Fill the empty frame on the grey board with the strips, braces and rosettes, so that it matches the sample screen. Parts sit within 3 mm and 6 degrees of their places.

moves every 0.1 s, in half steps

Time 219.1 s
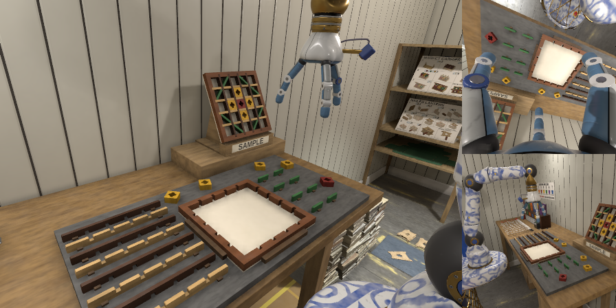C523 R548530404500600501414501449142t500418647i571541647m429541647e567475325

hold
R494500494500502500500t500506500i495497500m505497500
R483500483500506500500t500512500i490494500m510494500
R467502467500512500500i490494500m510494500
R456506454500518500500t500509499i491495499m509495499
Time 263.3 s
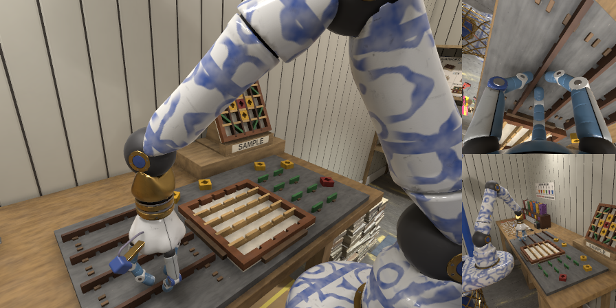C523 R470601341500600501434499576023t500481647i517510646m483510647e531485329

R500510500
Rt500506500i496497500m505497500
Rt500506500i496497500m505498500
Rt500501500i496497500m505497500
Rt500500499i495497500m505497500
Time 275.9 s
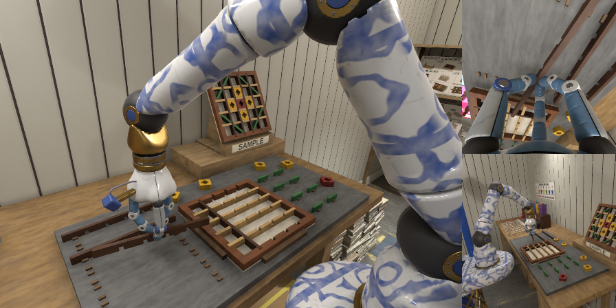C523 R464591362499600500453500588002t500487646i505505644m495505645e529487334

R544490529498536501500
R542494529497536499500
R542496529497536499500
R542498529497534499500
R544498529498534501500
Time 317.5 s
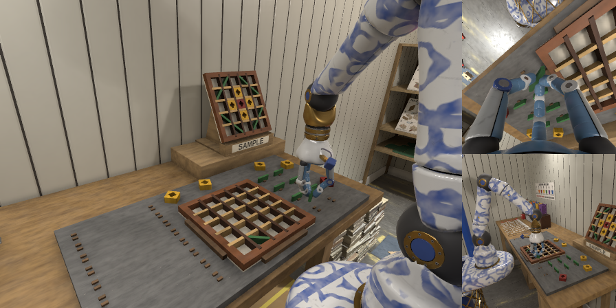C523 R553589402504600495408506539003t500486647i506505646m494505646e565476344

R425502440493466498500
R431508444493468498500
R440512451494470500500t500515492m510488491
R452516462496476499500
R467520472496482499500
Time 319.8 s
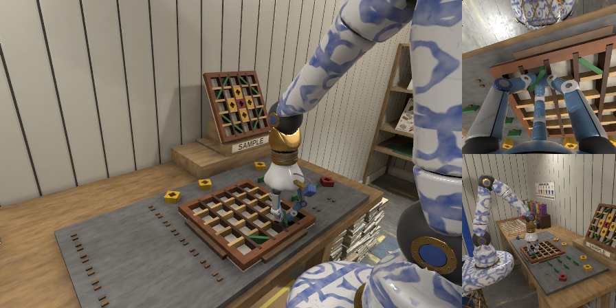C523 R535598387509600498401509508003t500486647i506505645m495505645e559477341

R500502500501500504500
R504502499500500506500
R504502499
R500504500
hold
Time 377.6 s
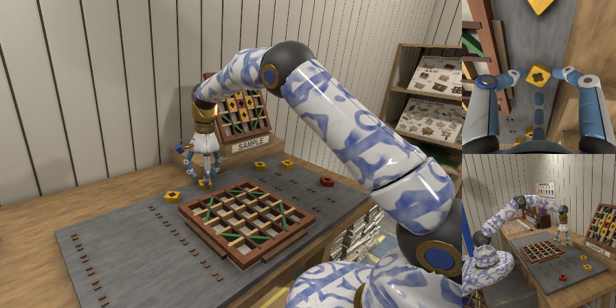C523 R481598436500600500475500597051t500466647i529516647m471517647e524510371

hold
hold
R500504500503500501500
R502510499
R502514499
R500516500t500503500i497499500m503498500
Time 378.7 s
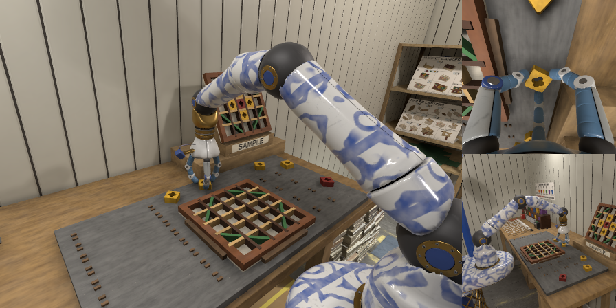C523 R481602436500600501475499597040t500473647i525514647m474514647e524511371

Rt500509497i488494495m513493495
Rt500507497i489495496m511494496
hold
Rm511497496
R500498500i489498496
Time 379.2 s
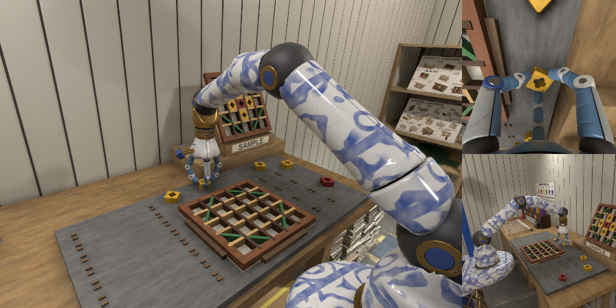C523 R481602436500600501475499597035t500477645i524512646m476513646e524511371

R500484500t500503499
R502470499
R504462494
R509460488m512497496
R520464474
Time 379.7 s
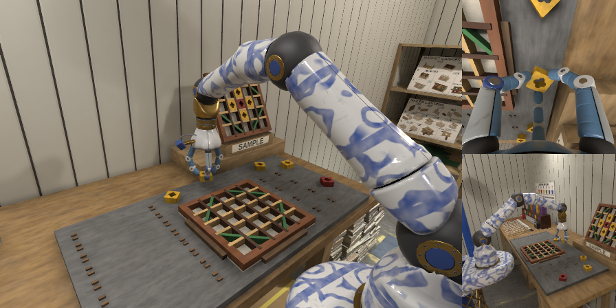C523 R483593434499600501475499597035t500477645i524512646m476513646e526507369

R534472458500498500500
R547478443500490500500i488498496m513497496
R556484431498482501500t500505499i486497496m514496495
R560490423496480501500t500506498i485497495m516496494
R562496423494478500500i484496494
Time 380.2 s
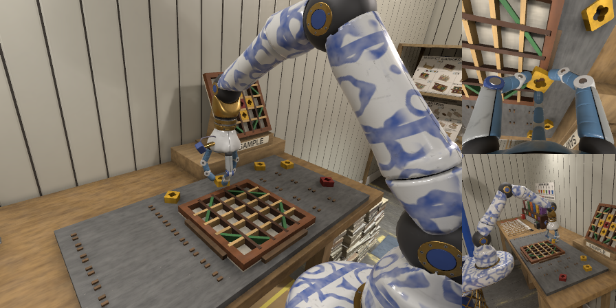C523 R497589416497600500463499593035t500478645i524512646m476513646e537490357

R564498422494476500500m517495494
R564500422496476501500
R562502423496476501500i484496494
R557504429496478501500m516495494
R550508438496480499500t500504498
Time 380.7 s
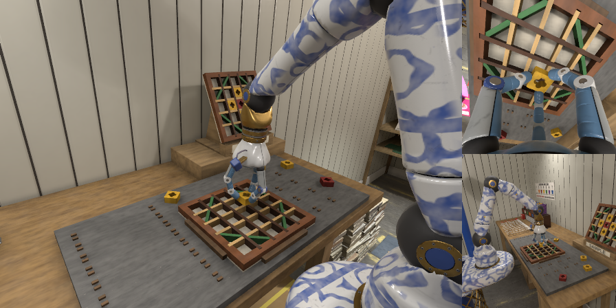C523 R512589398496600498445500584035t500478645i524512646m476513646e552479344

R543512447496482499500
R533516461496486499500i483497494m517496494
R522520473497492499500
R512520485498494501500t500500501i488499496m512498496
R504516494498494501500
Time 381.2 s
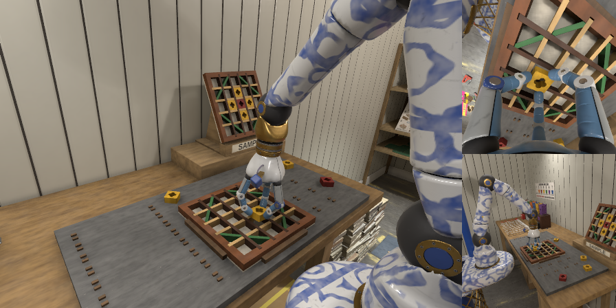C523 R520594388496600495435501576035t500477646i524513646m476514646e556477341

R502508499
R500502500t500501499i486498495m514497495
hold
hold
hold
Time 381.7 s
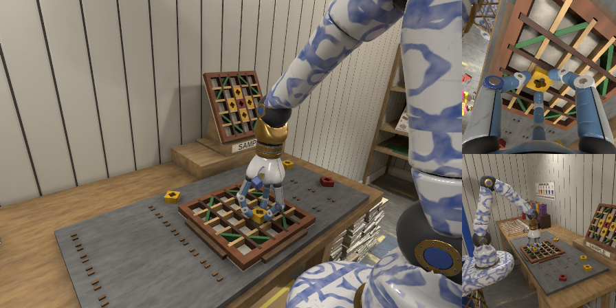C523 R521595388496600494435502576036t500477645i524513646m476514646e556477341

hold
hold
R498504501497500499500
R497508499497502497500
R499506503
hold
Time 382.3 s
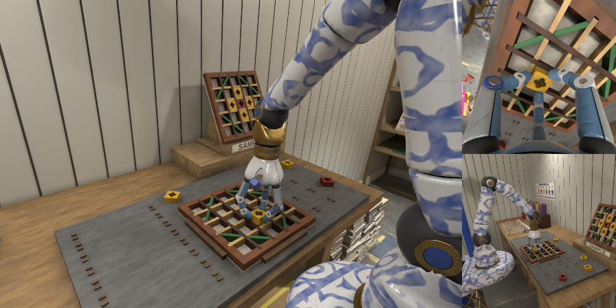C523 R520596388498600493435504576036t500477645i524513646m476514646e554478343

R500502500510500499500
R501504496520500497500
R501504496515500499500
R499504498
R500506500
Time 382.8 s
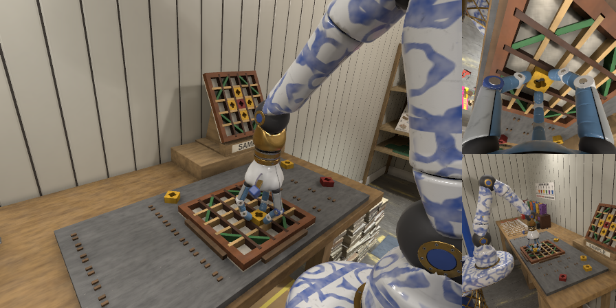C523 R520598388498600502435497576036t500477645i524513646m476513646e555477340

R499506498
hold
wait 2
Rt500501500i493499498m507499498
Rt500499500i499500500m501500500
Ri501501500m499500500
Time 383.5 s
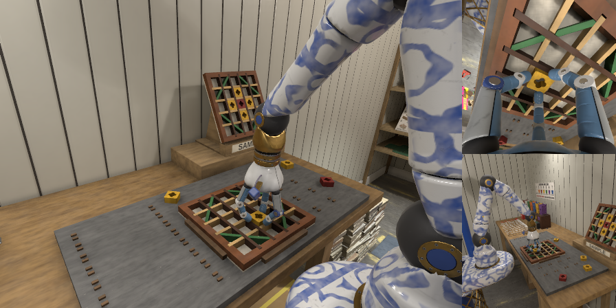C523 R520598387498600502435497576037t500477646i524513646m475514647e555477340

Rt500498500i501501500m499501500
Rt500497500i502501500m499501500
Rt500497500i502502500m498502500
Rt500493501i504503500m496503500
Rt500494501m497502500
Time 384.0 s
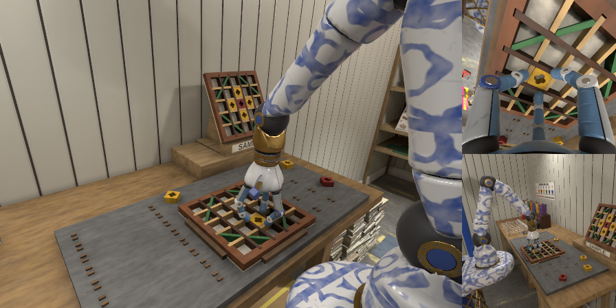C523 R520598387498600502435497576044t500473646i527515646m472515647e555477340

Rt500494501i502502500m499501500
hold
R500492500
R500480500
R491472505502496499500
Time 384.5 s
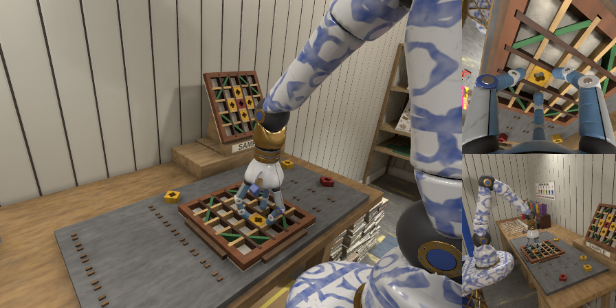C523 R520595388498600502435497576051t500467647i529517647m471516647e556477339

R473474514500486500500
R451480524500476500500
R433488532499470498500
R424492536499466498500e448522531
R422496536498464501500e448526531
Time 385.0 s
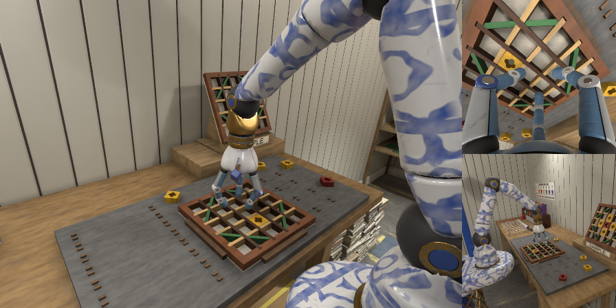C523 R504591395499600501418499557051t500467647i529517647m471516647e549480344

R420498537498462501500
R420500539500462500500
R422500538501464502500
R422500538501464502500
R420502539500466500500
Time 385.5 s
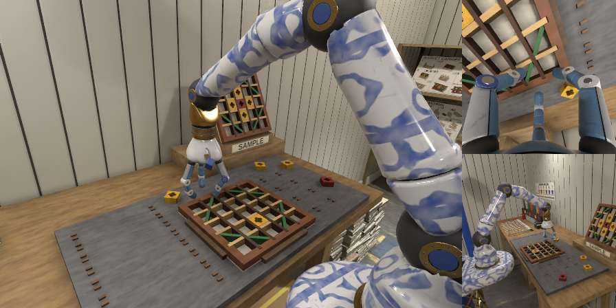C523 R482591405500600500403500524051t500467647i529517647m471516647e535490354

R422504536500472500500
R425506535501480502500
R429510534501488502500
R438516529501494502500
R452520521
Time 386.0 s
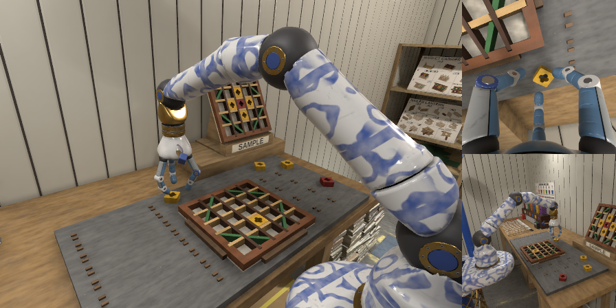C523 R462594414501600499401501510051t500467647i529517647m471517647e522505364

R471520515
R486520507
R497514503
hold
hold
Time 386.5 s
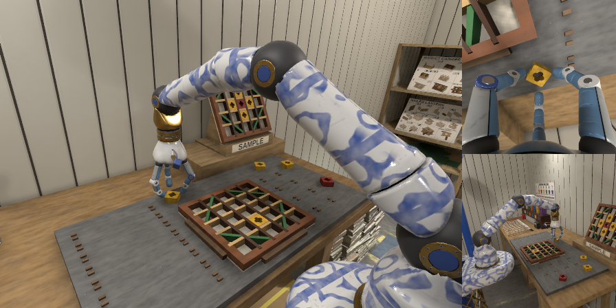C523 R460597415500600500401500511051t500467647i529517647m471516647e519510366

R500500500
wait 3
R501504497502500499500
R501512497503500501500
R500516500
R500516500t500503500i498499500m503498500
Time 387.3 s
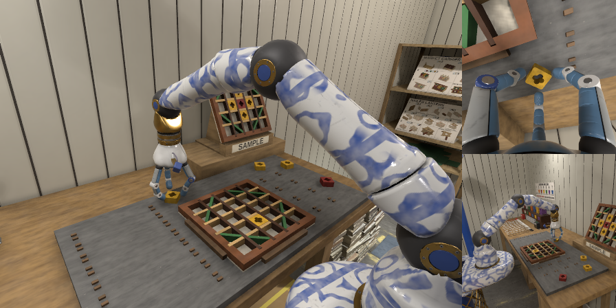C523 R460600415499600501401499511051t500467647i529517647m471516647e519510365

R500512500t500508500i493496500m505497500
R500508500t500505500i491495500
Rt500505500i496498500m505497500
Rt500501499m502499499
Rt500505498i494497497m508496497
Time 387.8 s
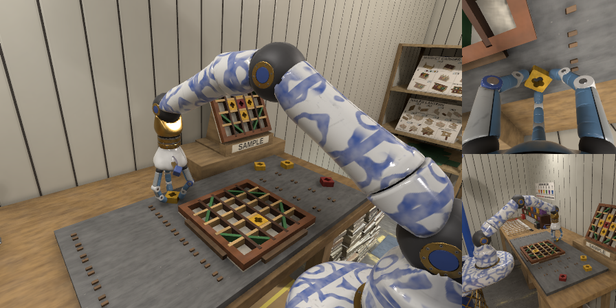C523 R460602415499600501401499511040t500473647i525514647m474514647e519511366

Rt500508497i488494495m512494495
Rt500507498i489494496m511495496
Ri490496496
Rt500503499i490497496m511497496
R500498500
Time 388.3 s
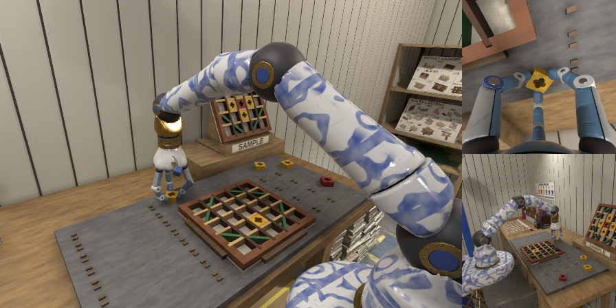C523 R460602415499600501401499511035t500477645i524512646m475512646e519511366

R500484500i490498497
R502468499i489498497
R508458497
R518458496m511498496
R538462493
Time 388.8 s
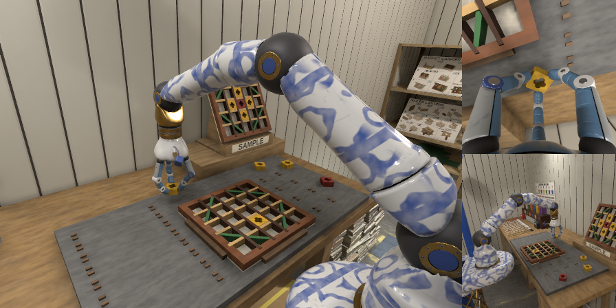C523 R461594415499600501401499511036t500477645i524512646m476512646e521507364

R558470490500504500500m512498496
R576478486497516499500i488498496
R587486482496528499500t500504499i487498496m513497496
R593490482496536499500t500505498i485497494m514496495
R591494482496536499500t500506498i484496494m516495494
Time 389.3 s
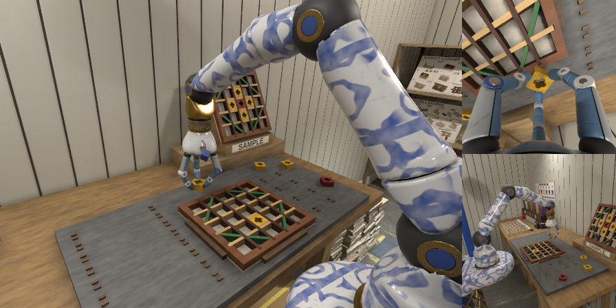C523 R482588411498600500404499529035t500478645i524513646m476513646e534492358

R592498484496536499500t500505498
R594500483495536498500
R591502482495536498500i484496494
R589504483496534499500
R581508484496532499500m517496494
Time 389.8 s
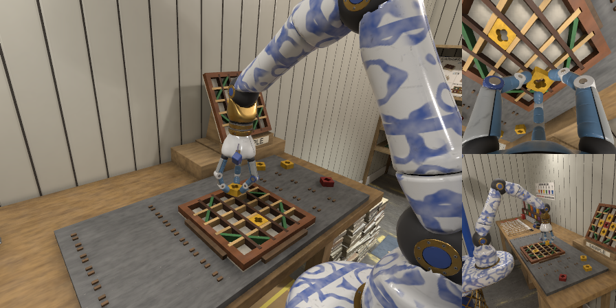C523 R508589406497600497419500559035t500478645i523513646m476513646e547483351

R571510485496528499500i484497494
R554516489497522499500m516496494
R540520492497518499500t500502499i487498495m514497495
R522520496497514499500t500501500i488499496m512498496
R508516499497508499500t500499500
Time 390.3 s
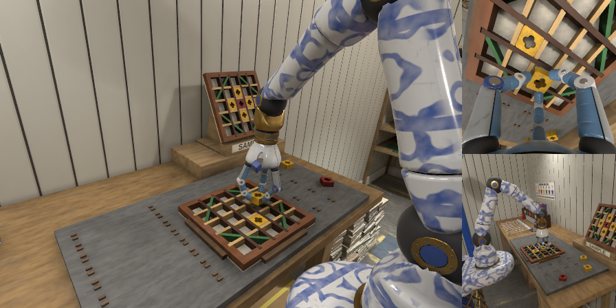C523 R521594404496600495433501575035t500478645i524513646m476513646e552481350

R503510501i486498495m513498495
Rm514498496
Rt500501500
Ri487498496
Rt500504499i491495497m510495497
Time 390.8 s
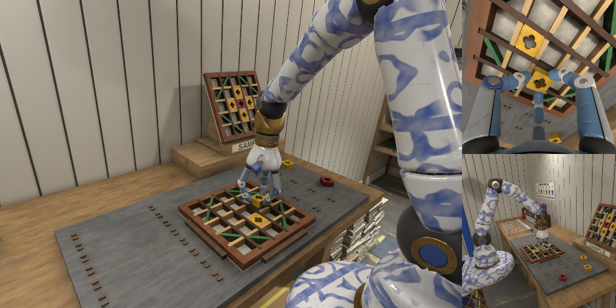C523 R521595404496600494434502575036t500477645i524513646m476513646e552481351

hold
hold
R498504501497502497500i490497497
R498510501495504493500
R499510504499502498500
R503504503505500502500
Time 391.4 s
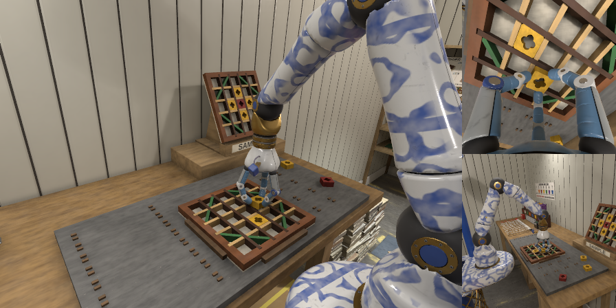C523 R521596404499600492435505576035t500477645i524512646m476512646e550482352

R503502497514500504500i490498497m510497497
R500504494522500501500
R498504494515500499500
R499504498
R500504500m511497496
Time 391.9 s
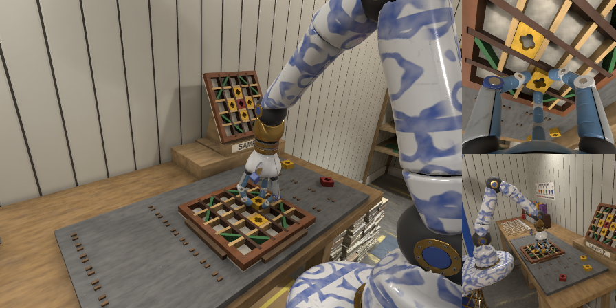C523 R521598404497600504435495576035t500477645i524512646m475512646e551481348

hold
hold
R500500500
hold
Ri489498497
Rt500502499i492498498m508498498
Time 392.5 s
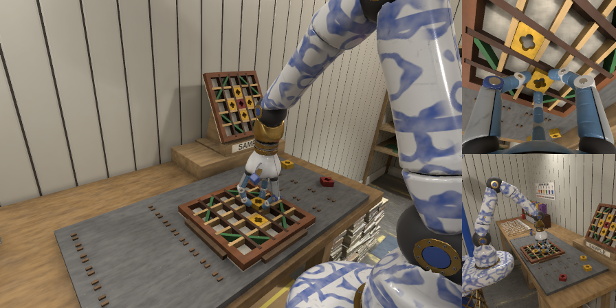C523 R521598404497600504435495576035t500477645i524512646m476513646e551481348

Rt500501499i497499499m503499499
Rt500499500i501500500m499500500
Rt500499500i501501500m499501500
Rt500498501i502501500m499501500
Rt500497500i502501500m498501500
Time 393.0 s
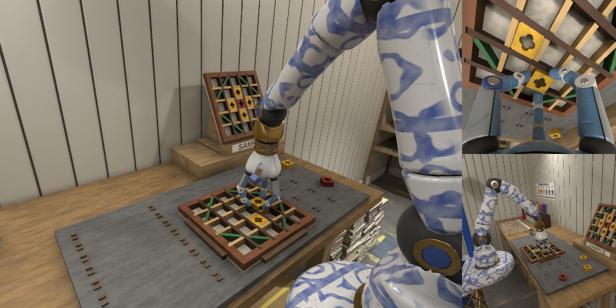C523 R521598404497600504435495576040t500476646i526513646m474514647e551481348

Rt500493501i504503500m496503500
Rt500493501i503503500
Rt500494501m499502500
Rm500501500
R502498499t500498500
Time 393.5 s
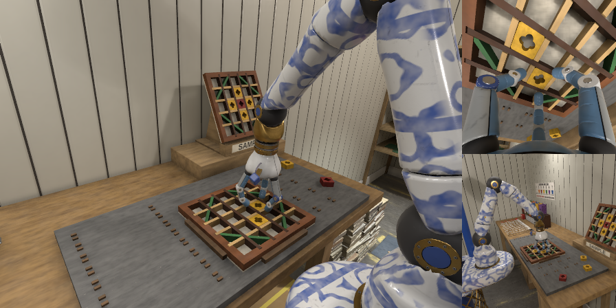C523 R521598404497600504435495576050t500468647i529516647m471516647e551481348

R502488499
R501476504
R502474516500506500500
R505478537500512500500
R507484561499520498500
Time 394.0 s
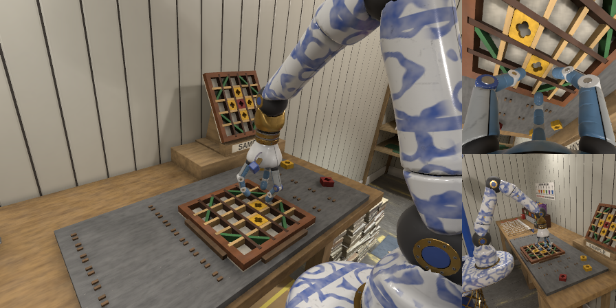C523 R522592409498600504440496580051t500467646i529516647m471516647e552480348

R508490582497526499500
R510494594498530501500
R513496602498534501500e470540559
R513498602498534501500
R511500602499534498500
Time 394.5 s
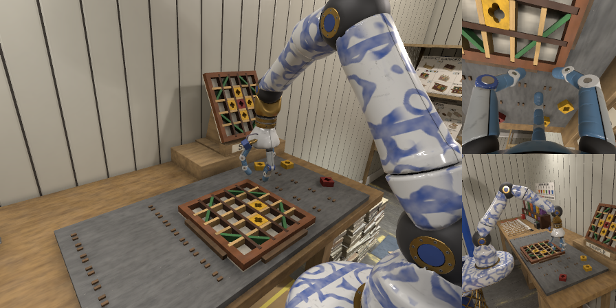C523 R525591436499600501467499594051t500467646i529516647m471516647e545490363

R513502602499532498500
R512502600500532500500
R512504598501526502500
R512506593503516501500
R510510581502510499500
